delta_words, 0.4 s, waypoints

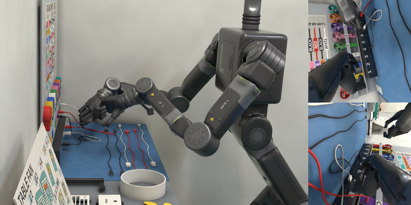R -280 537 1795, -75 64 -15, 19 0 -98, 15, tips 17 25 106, 17 68 108, 7 44 75, -10 40 66, -22 40 59. L -178 469 1574, -53 64 -55, 72 0 -70, 12, tips 17 -28 106, 17 -66 108, 7 -43 74, -10 -40 66, -22 -39 60. Base. Camera 601, 1 23 97, 100 -6 0

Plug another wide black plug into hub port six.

R right 37 up 61 away 12 cw 5 close 1t501501500i500500500m500500500r500500499l501499501 L right 13 down 7 near 29 ccw 9 open 1t500500500i500500500m499500500r500500500l500500500 B500500500
